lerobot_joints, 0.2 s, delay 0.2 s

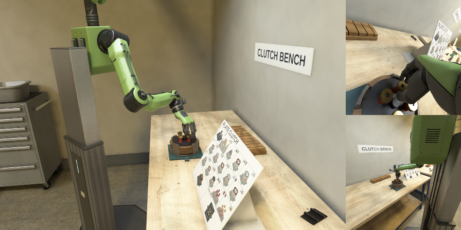R joints -22 39 110 -97 110, 276 -450 111, 1 -2 -100, -14 -99 2, 26, tips 15 26 124, 24 67 125, 6 68 125, -10 40 66. Torso joints 931. Base. Camera -658 -1279 646, 67 67 -32, 70 -71 -5
{"j1.pos": -22.3, "j2.pos": 39.1, "j3.pos": 110.0, "j4.pos": -96.9, "j5.pos": 110.3, "grip.pos": 27, "thumb_x.pos": 14.7, "thumb_y.pos": 26.2, "thumb_z.pos": 123.7, "index_x.pos": 23.8, "index_y.pos": 67.4, "index_z.pos": 125.2, "middle_x.pos": 6.3, "middle_y.pos": 67.5, "middle_z.pos": 124.8, "ring_x.pos": -9.8, "ring_y.pos": 40.4, "ring_z.pos": 66.0, "t1.pos": 931.2, "forward.pos": 0.0, "left.pos": 0.0, "turn_left.pos": 0.0}

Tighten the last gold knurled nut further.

{"j1.pos": -28.2, "j2.pos": 42.9, "j3.pos": 112.6, "j4.pos": -86.9, "j5.pos": 104.3, "grip.pos": 27, "thumb_x.pos": 14.8, "thumb_y.pos": 25.5, "thumb_z.pos": 123.8, "index_x.pos": 23.7, "index_y.pos": 67.3, "index_z.pos": 125.2, "middle_x.pos": 6.3, "middle_y.pos": 66.9, "middle_z.pos": 124.7, "ring_x.pos": -9.8, "ring_y.pos": 40.4, "ring_z.pos": 66.1, "t1.pos": 931.3, "forward.pos": -0.2, "left.pos": 0.0, "turn_left.pos": 0.0}
